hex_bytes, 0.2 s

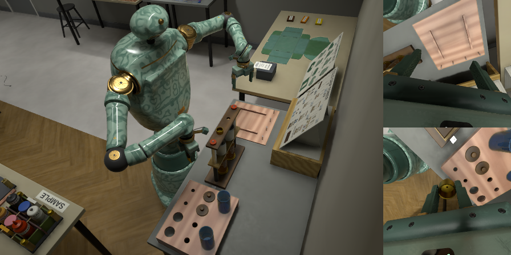R -115 956 747, 0 100 0, 53 0 -85, 32. L 182 938 1228, 0 100 1, 89 0 45, 100. Base. Camera 1234, -8 72 69, 99 11 0

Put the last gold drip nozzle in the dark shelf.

9776BF6D7800800800FF6800800800800800800167800800800
